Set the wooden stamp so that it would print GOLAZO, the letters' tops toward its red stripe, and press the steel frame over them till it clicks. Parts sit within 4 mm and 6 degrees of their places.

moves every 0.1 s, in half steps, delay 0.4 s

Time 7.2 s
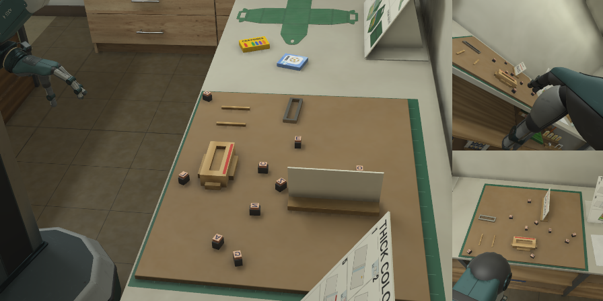C536 R387695586543588482578453459096t515488623i521606624m504606625e397599577

hold
B503500504
B512500513
B524501527
B536501541
B547502553
B556503563
R501500503 B563504572
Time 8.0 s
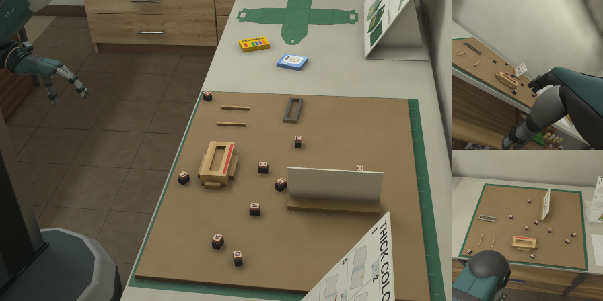C536 R390695587544588483579453460096t515488623i521606624m504606625e399599577

B566505575
B569505578
B568505576
B566505573
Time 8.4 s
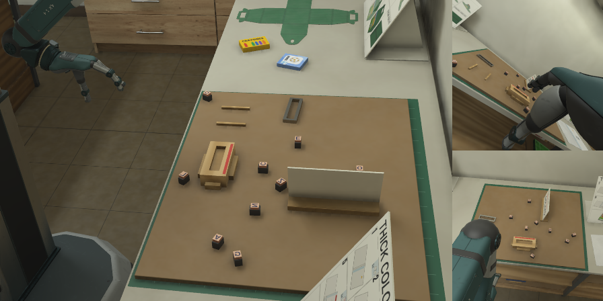C536 R413695592546588490584453473096t515488623i521606624m504606625e421599583

B560504567
B553503558
B543502548
B532502537
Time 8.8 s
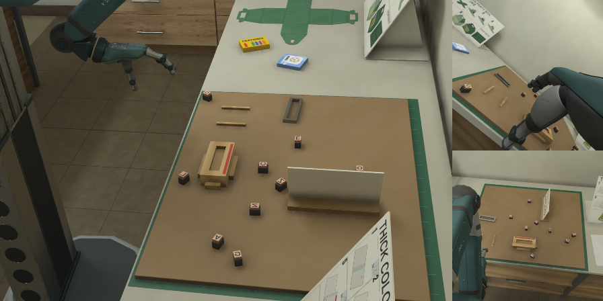C536 R439695604547588500588453490096t515488623i521606624m504606625e452599599

B520501523
R496498498 B509501508
hold
R499500497
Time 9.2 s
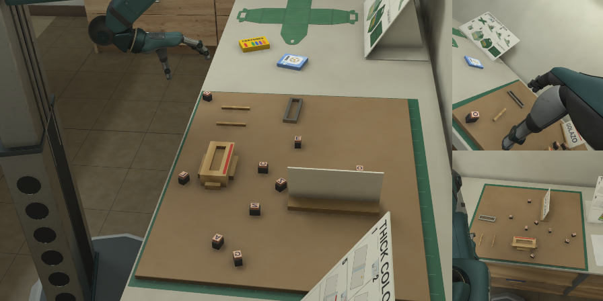C536 R462695621546588508588454507096t515488623i521606624m504606625e474599616

hold
R502500501
hold
hold
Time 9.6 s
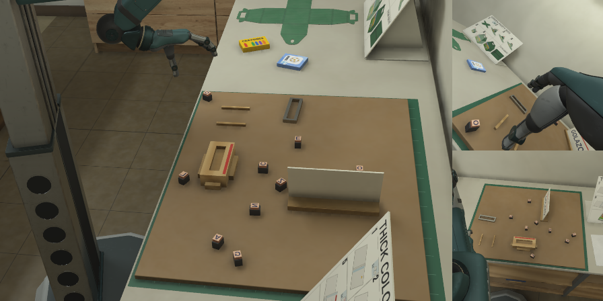C536 R465695623546588509588453509096t515488623i521606624m504606625e479599621

B500500500
Rm500498500
Ri498500500m500481499
Ri496500500m500456485
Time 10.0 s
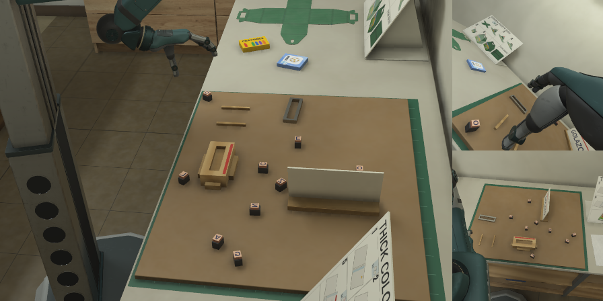C536 R465695623546588509588453509096t515488623i521606624m504606625e479599620

Ri495500500m501445462
Rm502459456
Ri498500500
Rm501496487
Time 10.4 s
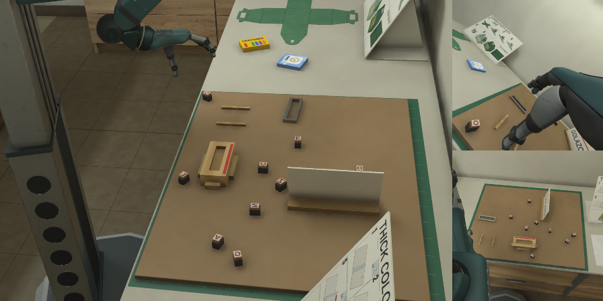C536 R465695623546588509588453509096t515488623i521606624m504601625e479599621

Rm501499493
Rt500501500i499499500m500500495
R505500498500502500500t500503501i500497501
R516502494502504501500t500509502i500491502m500500497
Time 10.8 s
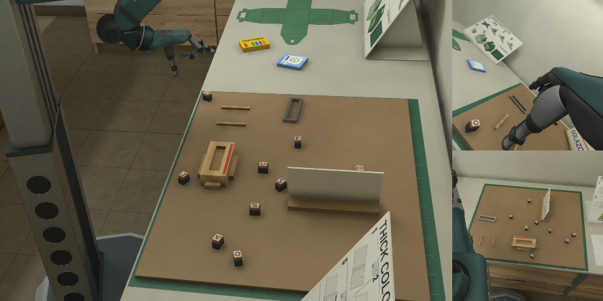C536 R465695623546588509588453509071t515488623i516604624m506544580e479599621

R534502486503508499500t500504501i500496501m500500499
R556504476505514498500
R575504462507520499500t500501500i500498500m500500501
R589502449507524499500t500506501i500493501m500500499
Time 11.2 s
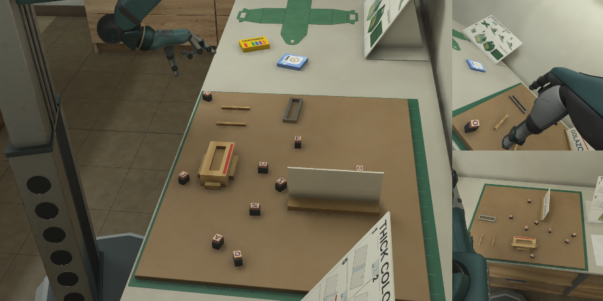C536 R466695622546588509588453509069t515490624i515603625m506544574e479599620

R594498436507526499500t500505500i500496500m500500501
R594496427509526499500i500497500
R586494419508526501500t500502499i500498499m500500501
R581492415508526501500t500503500i500497500
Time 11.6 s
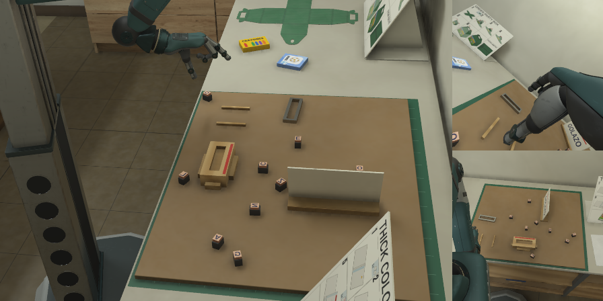C536 R478696617548588508588453497061t515494625i515597626m506544574e480593614

R574490407508526501500t500504500i500496500
R568488401508526501500t500505500i500495500
R559486397508526501500
R551484394508526501500t500504500i500496500
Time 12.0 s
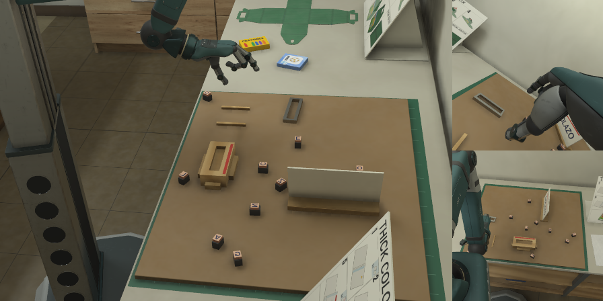C536 R497696602549587504586453478053t515500624i515592626m506544574e480583600

R545484389509526504500t500504500i500495500
R538484384509526504500t500505500
R528484382509526504500i500496500
R520482380509526504500t500505500i500495500
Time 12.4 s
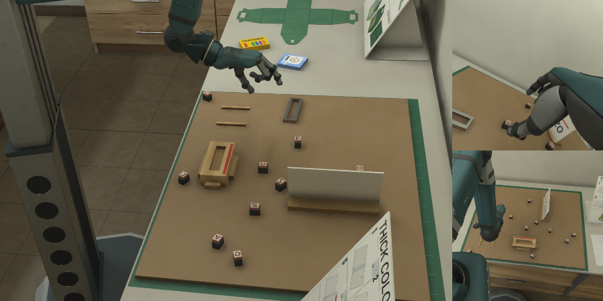C536 R510694585549587501581455462046t516504625i516587626m506544574e477574587

R511482381509526504500
R501484379511526505500t500505500i500495500
R493486378511528505500t500509500i500495500
R484486378511526505500t500504500i500495500
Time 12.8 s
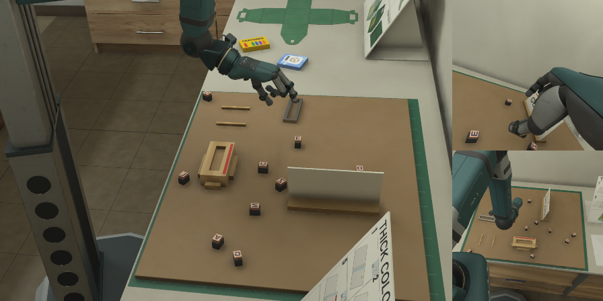C536 R519690559546589498572461442038t516510625i516582626m506544574e472568575

R477486380511526505500t500503500i500495500
R470488381513528505500t500504500
R460490383513528505500
R452492387513528505500t500501500i500498500
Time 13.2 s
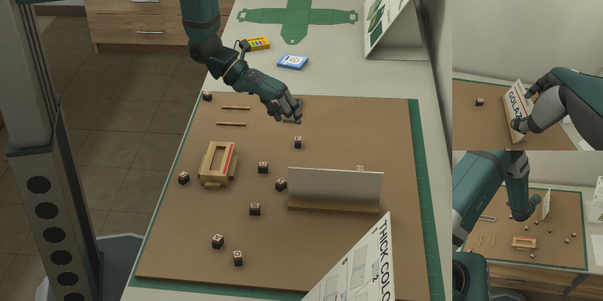C536 R519687535543590497561469427028t515517625i516576626m506544574e465563565

R445492390513528505500t500505499i500494499m500500498
R437494393515528506500t499501500i499500500m500499500
R430498399515528506500m500500501
R423500405515528506500t500499500m500500501
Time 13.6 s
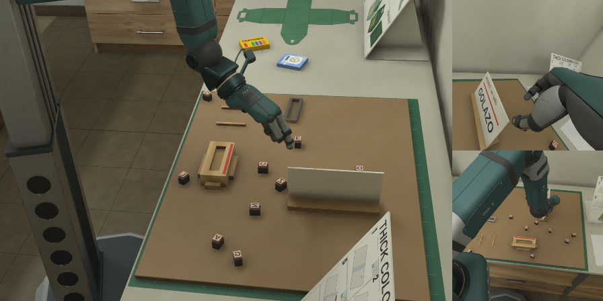C536 R514685514540592498548477415022t515520625i516572626m506544574e457561555

R425502416515524506500i500501500
R432502430513522505500
R446504449509516504500
R461502468506512502500
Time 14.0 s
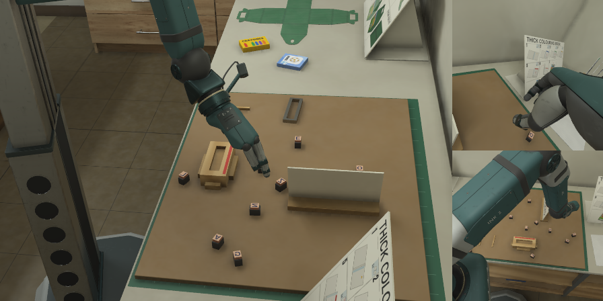C536 R500685491536593501529490405020t515522624i515571626m506543574e448560546

R477500482504506502500
hold
hold
hold
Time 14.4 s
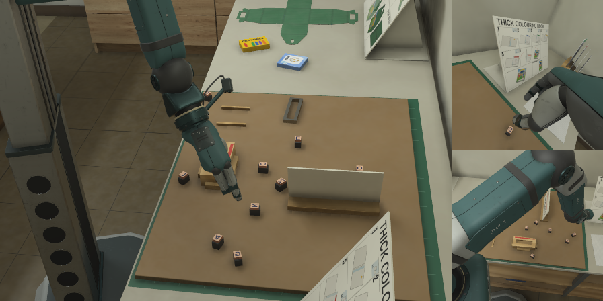C536 R488685478533594504516499401020t515522624i515571626m506543574e440560540

R500502500
R500508500e500508500
R500520500e500520500
R500534500e500534500
R500546500e501546498
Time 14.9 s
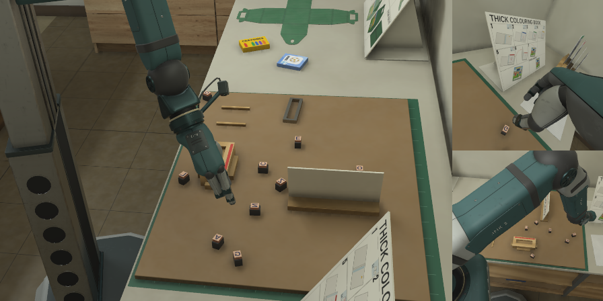C536 R486685477533594505514500401020t515522624i515571626m506543574e438560539

R500554500e501552498
R500548500e501548498
R499544502e500544500
R499540502e500542500
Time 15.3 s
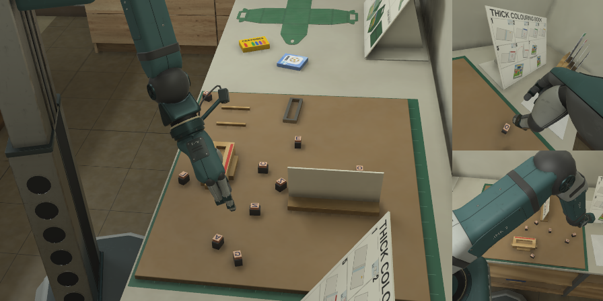C536 R486691476533594505514500401020t515522624i515571626m506543574e438564539

R499544502e500544500
R500542500e500542500
R500542500e500542500
R500542500e500544500
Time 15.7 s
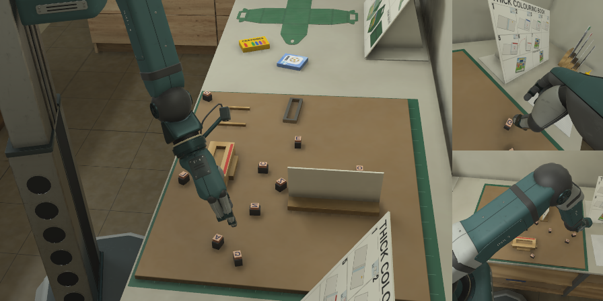C536 R486699476533594505514500401020t515522624i515571626m506543574e438574539

R500544500e500546500
R500544500e500546500
R500542500e500544500
R500536500e499538502
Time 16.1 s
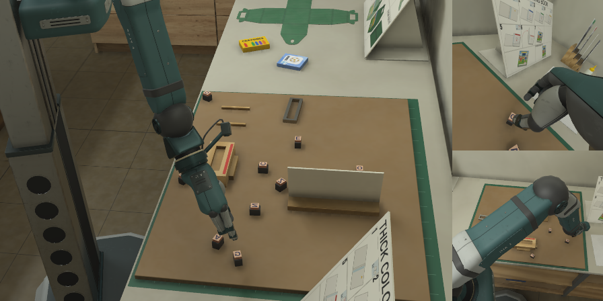C536 R486710477533594505514500401020t515522624i515571626m506543574e439583539

R500524500e499526502
R500510500
hold
hold
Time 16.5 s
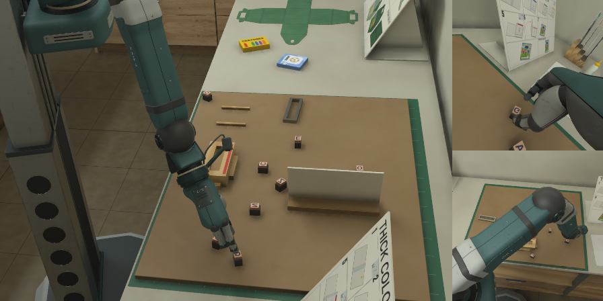C536 R486719477533594505514500401020t515522624i515571626m506543574e438592539

hold
hold
R506504496
R510510491
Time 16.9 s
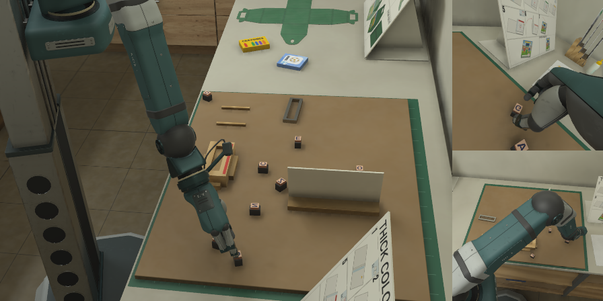C536 R486721477533594505514500401020t515522624i515571626m506543574e438595539

R510520491
R504528495t500505500i500494500
R501526498
R500522500i500494500
R500512500t500504500i500494500
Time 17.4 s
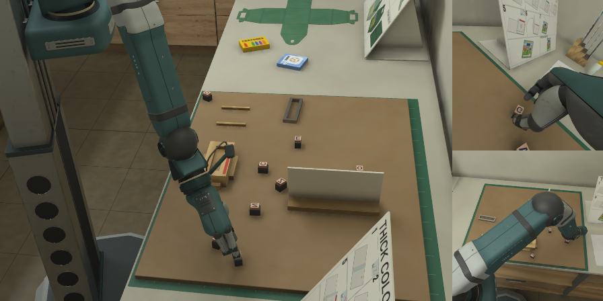C536 R487722475533594505514500401020t515522624i515571626m506543574e439597539

Ri500494500
Rt500501500i501494500
Ri500497499m500500499
Rm500500498
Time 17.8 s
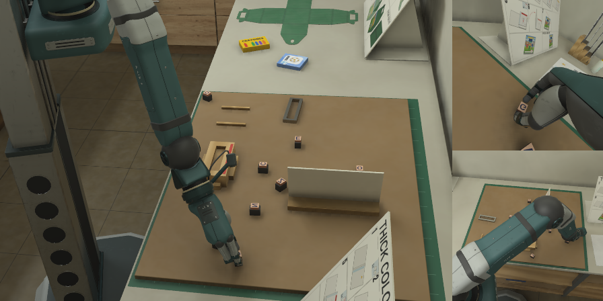C536 R488727475533594505514500401013t515527624i515565626m506543574e439602538

R502500501500494506500i500499499
R503500499498488510500m500500498
R503500499496482516500
R504500500495478517500
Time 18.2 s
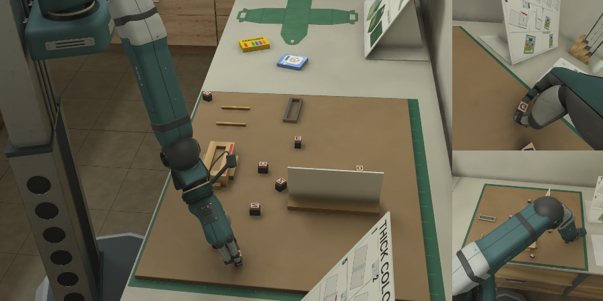C536 R488727475533594505514500401012t515526624i515562626m506543574e440602538

R504500500493474521500
R504500500493470523500
R506500502491468522500
R506502502491466522500
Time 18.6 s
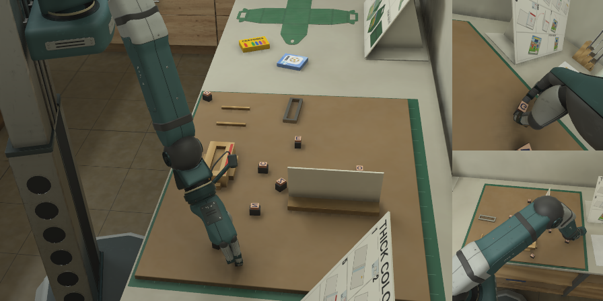C536 R488727475525597506524500403012t516526624i516563626m506544572e440602538

R506502502489466521500
R505502504487466521500
R505500504485466520500
R505500504485466520500
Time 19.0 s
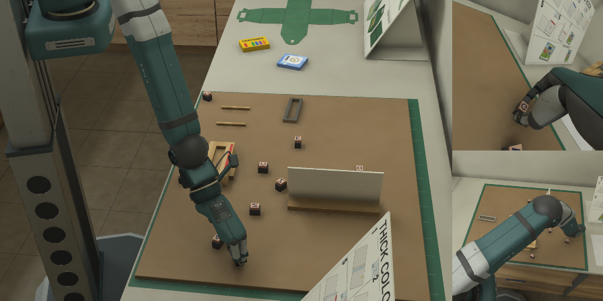C536 R488727475509600504544499410012t516526624i516563626m506544572e441602538

R503502503484466517500
R503502503482468516500
R502502505480468516500
R502502505480468516500
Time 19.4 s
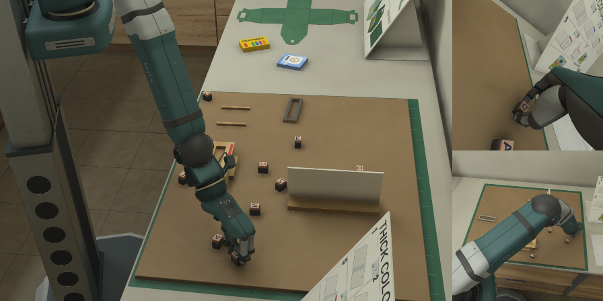C536 R488727475494600494565500424012t516526624i516563626m506544572e442602539

R501504507479468515500
R501504507477468514500
R500504506475470513500
R500504506473472512500
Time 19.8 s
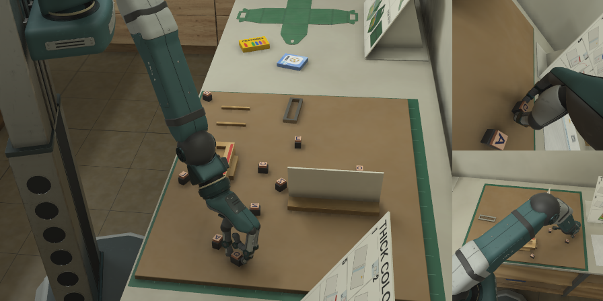C536 R489727475486597481579499439012t515526624i516563626m506544572e443602540

R500504504474474511500
R500504504476478510500
R498502504480484507500
R498500504483488504500
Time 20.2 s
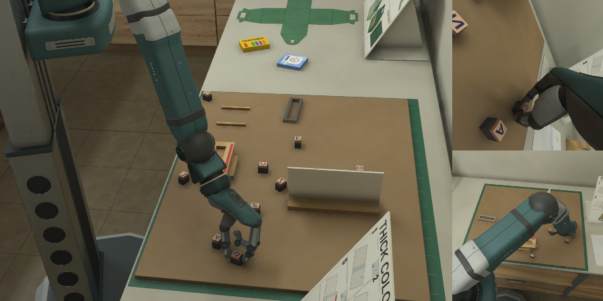C536 R489728476482590459592500460012t515526624i516563626m506544572e444602541

R499492502
R500482500
R500474500
R500474500
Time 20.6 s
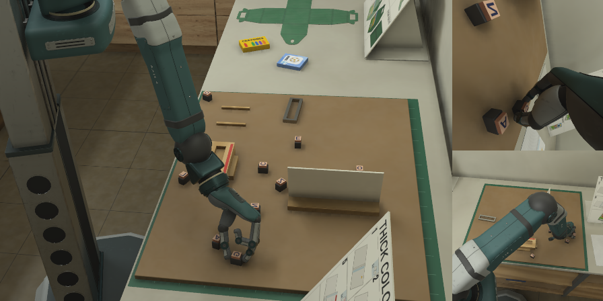C536 R488728476484581443597500474012t515526624i516563626m506544572e445604541

R500484500
hold
hold
R499490502503502499500t500504499i500497499
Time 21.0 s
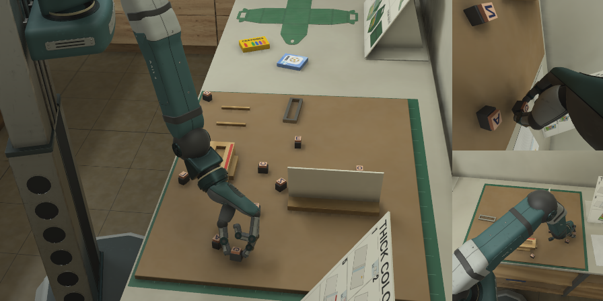C536 R489724476485579441597500475012t515526624i516563626m506544572e445601542

R500482506508506497500t501508498i501493498m500500498
R498474514520516493500t501511497i501491497m500500497
R496474520531526489500i501491497m500500497
R495474526539536484500t500511497i501490497m500500497
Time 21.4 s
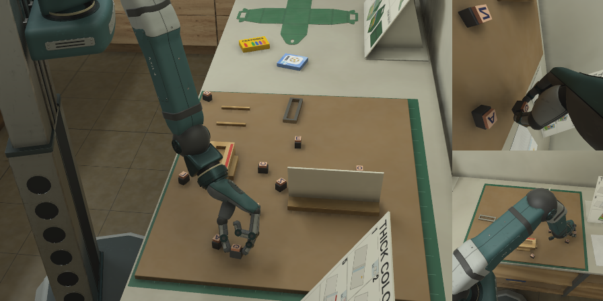C536 R489723476485579441597500475012t515526624i516563626m506544572e445599542

R495476533546542485500m500500497
R494478534547548485500t501510498m500500497
R492484535547550487500
R492488535546552489500m500500497
